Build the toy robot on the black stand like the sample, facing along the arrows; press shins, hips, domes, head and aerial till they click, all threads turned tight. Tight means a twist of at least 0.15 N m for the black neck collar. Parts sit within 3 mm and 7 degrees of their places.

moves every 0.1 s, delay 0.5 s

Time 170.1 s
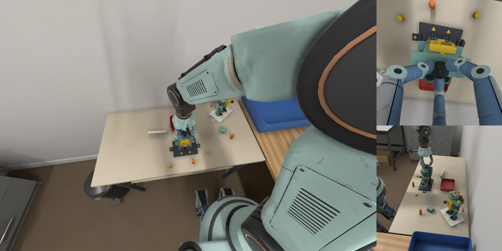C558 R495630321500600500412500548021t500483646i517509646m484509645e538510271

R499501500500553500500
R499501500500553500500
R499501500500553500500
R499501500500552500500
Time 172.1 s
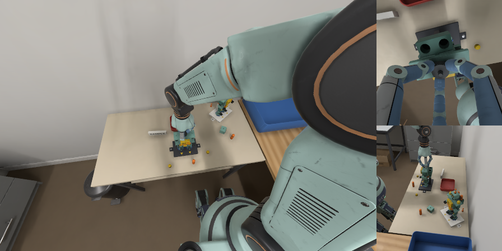C558 R494630322501600501583500444022t500482646i517510646m484510646e537510271

Rt500495500i504502500m496502500
Rt500493500i505503500m495503500
Ri503502500m497501501
hold
R500500500500497500500
R500499500500483500500m499500500
R501499500500467500500
R501498499499456500500
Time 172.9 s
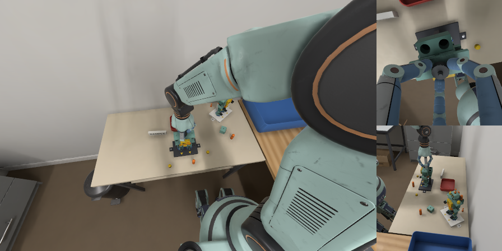C558 R494630322501600501583500444033t500476646i522512646m479513646e537510271

R501498499499451500500
R500499500500448501500
R500500500500448500500
R500500500500448500500
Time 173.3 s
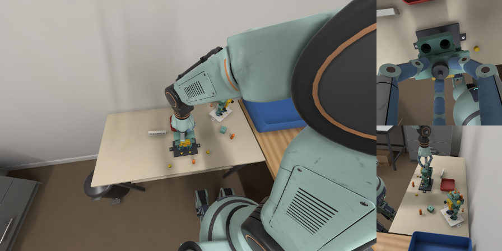C558 R494630322501600501592500460036t500474646i523512646m478513646e537510271

R500500500500447500500
R500500500500447500500
R500500500500448500500
R500500500500447500500
